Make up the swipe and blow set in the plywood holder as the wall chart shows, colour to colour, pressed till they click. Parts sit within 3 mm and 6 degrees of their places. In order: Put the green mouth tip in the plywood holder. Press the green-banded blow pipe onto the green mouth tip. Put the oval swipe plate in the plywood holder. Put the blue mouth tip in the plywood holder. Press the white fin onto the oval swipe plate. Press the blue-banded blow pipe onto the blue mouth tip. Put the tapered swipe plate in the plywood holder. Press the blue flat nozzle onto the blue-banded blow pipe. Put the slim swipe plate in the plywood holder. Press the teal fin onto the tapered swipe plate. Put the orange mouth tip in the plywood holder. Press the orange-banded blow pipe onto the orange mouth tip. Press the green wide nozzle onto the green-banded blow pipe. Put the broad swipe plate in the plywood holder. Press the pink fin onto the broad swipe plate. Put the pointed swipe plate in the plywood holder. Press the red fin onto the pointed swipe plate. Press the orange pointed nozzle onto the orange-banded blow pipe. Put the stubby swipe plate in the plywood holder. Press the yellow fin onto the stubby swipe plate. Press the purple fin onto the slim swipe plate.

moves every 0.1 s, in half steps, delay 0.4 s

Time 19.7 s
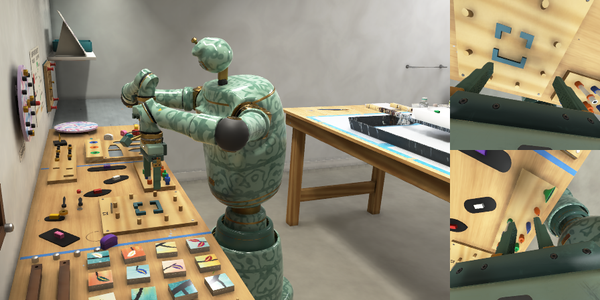C516 R432602639499600501554499584032e404571700 L449615558500600500460500592110e510564519

R543566444497502497500
R520566476
R505546495
R502520500
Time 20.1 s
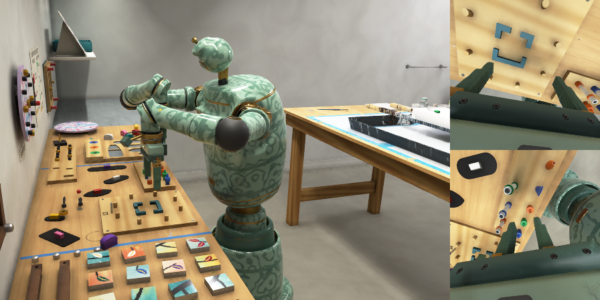C516 R446605616499600501558500581032e410570674 L449615558500600500460500592110e510564519

hold
hold
R501516504
R501532506
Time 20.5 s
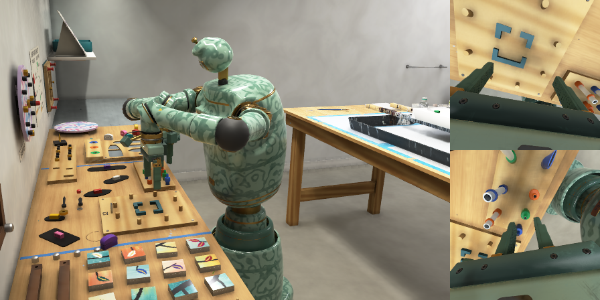C516 R452618609499600501559500581032e413579667 L449615559500600500460500592110e510564519

R499542506
R500540502
R502530500
R502516500
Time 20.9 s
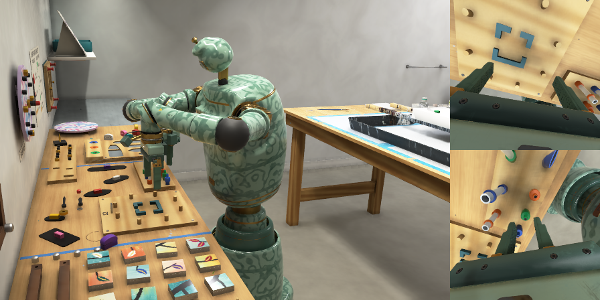C516 R452620609500600500559500581032e413581668 L449615558500600500460500592110e510564519

hold
hold
R500498500500500500468
hold
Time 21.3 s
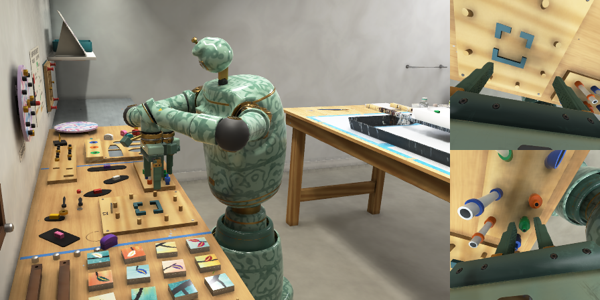C516 R452628610500600500559500581032e413586669 L449615558500600500460500592110e510564519

hold
hold
hold
hold
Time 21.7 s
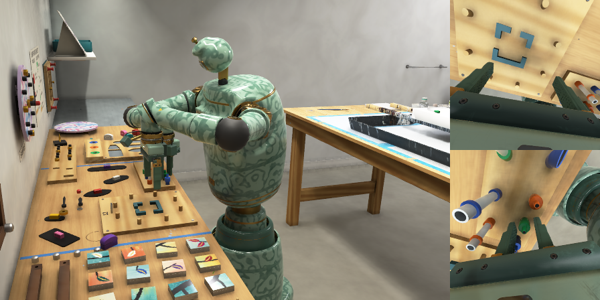C516 R452629610500600500559500581027e413587669 L449615558500600500460500592110e510564519

R502474502
R501446506
R492424529
R480418557
R461432586
R443456602
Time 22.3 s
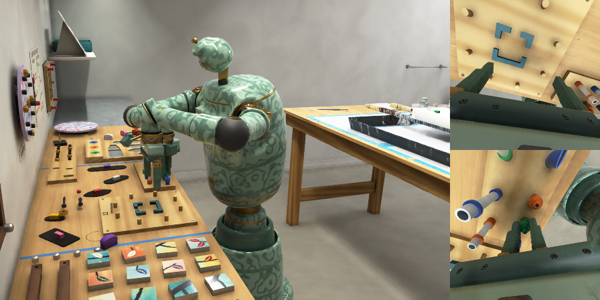C516 R451627610500600500559500581018e413585669 L449615558500600500460500592110e510564519

R426474607
R415486602
R405494592
R396500584
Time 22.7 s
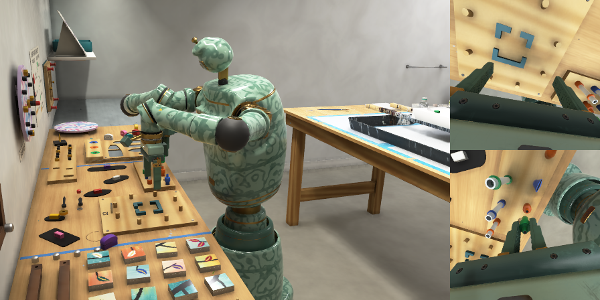C516 R448612618500600499559501581018e408575678 L449615558500600500460500592110e510564519

R388504576
R383510569
R380512564
R380516562
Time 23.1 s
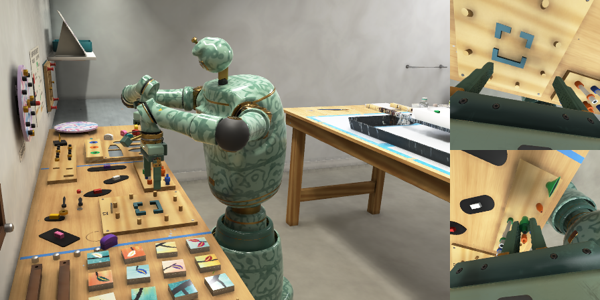C516 R430607642501600499559500581018e404572707 L449615559500600500460500592110e510564519

R380520562
R382522563
R386526566
R394532565
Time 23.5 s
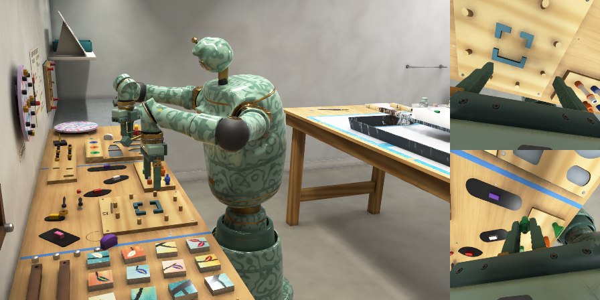C516 R405609657501600499559500581018e407570727 L449615559500600500460500592110e510564519

R419538554
R447536538
R473524521
R492508509
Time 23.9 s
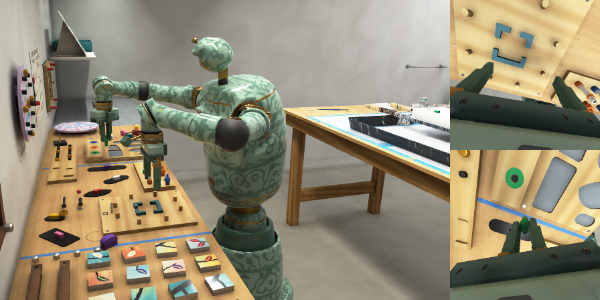C516 R383613668502600499559500581018e410570735 L449615559500600500460500592110e510564519

hold
hold
R502506500
R502510498
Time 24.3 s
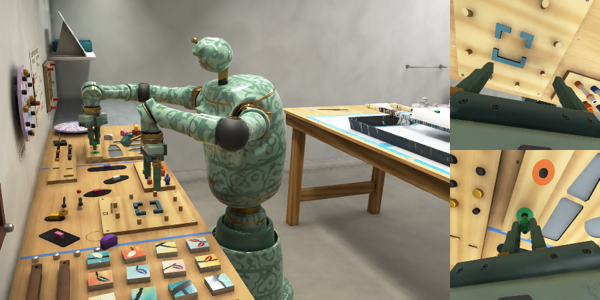C516 R368620678501600499559500581018e410572736 L449615559500600500460500592110e510564519

R502510498
R502510498
R502512500
R502514500
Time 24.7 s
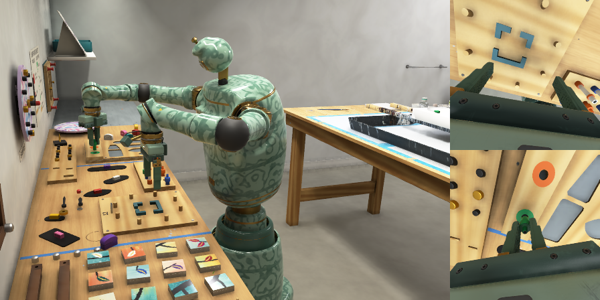C516 R368621679500600499559500581018e410573736 L449615559500600500460500592110e510564519

R502516500
R500514500
R500512500
R502508500
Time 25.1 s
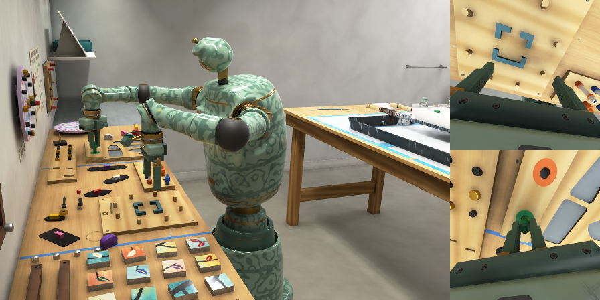C516 R368624678501600499559500581018e410574736 L449615559500600500460500592110e510564519

R502504500
hold
hold
R500502502500500500513
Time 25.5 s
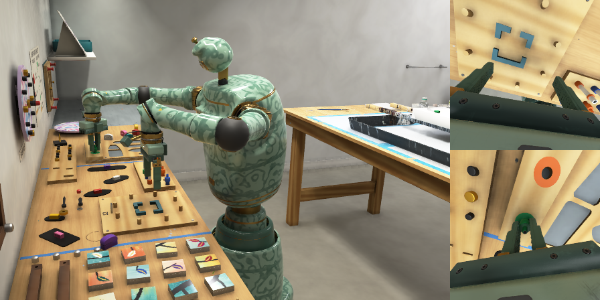C516 R368627678501600499559500581018e411576736 L449615559500600500460500592110e510564519

hold
hold
R502498500
R502480500500500500495
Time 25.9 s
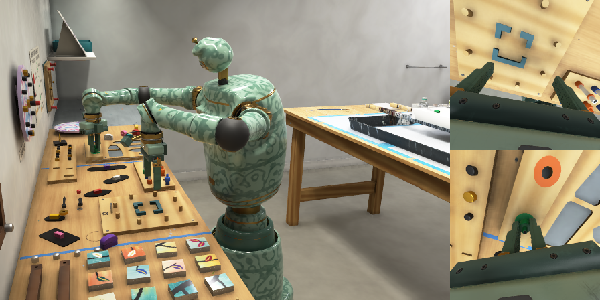C516 R368627678500600499559500581018e411576737 L449615559500600500460500592110e510564519

R502448498
R522428484502500500500
R554426456
R577436435
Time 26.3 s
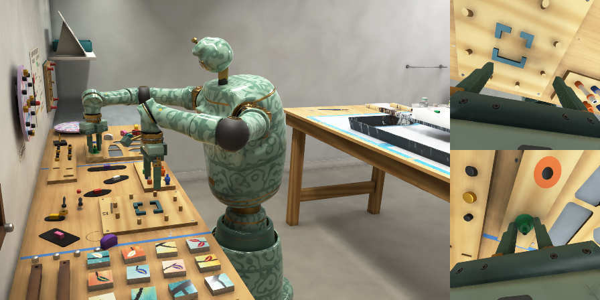C516 R368627678500600499559500581028e411576737 L449615559500600500460500592110e510564519

R587448427
R592458424
R595462420
R597466420
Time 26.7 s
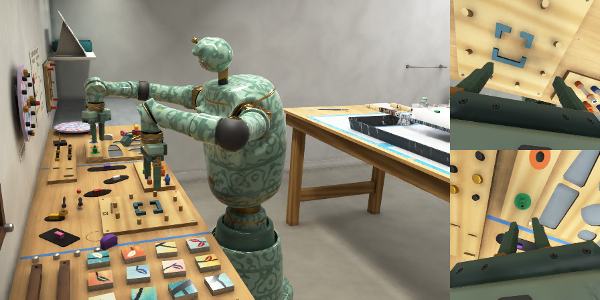C516 R375613672500600500559500581026e410570735 L449615559500600500460500592110e510564519

R597468420
R599470419
R599474419
R597478419e496498403
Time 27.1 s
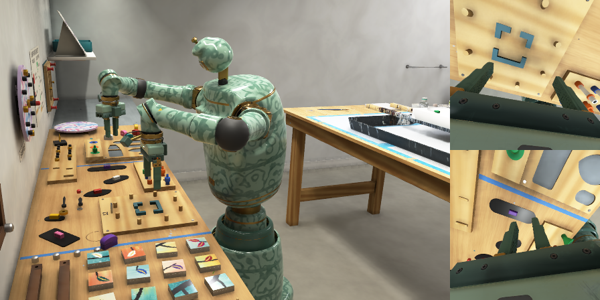C516 R395604656500600501559500581026e407566726 L449615559500600500460500592110e510564519

R597484420e502506396
R582496432
R559510451
R534514473
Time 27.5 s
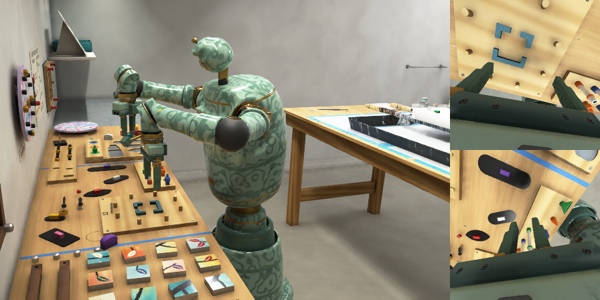C516 R413599640499600501559500581026e404563709 L449615559500600500460500592110e510564519

R515508489
hold
R502500500498500500500
hold
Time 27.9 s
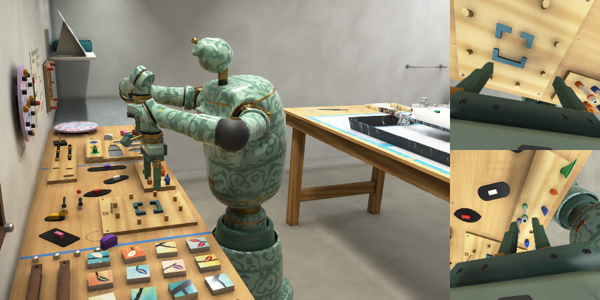C516 R431598625500600501559499581026e405564690 L449615558500600500460500592110e510564519

hold
R498510502
R495524503
R495532503
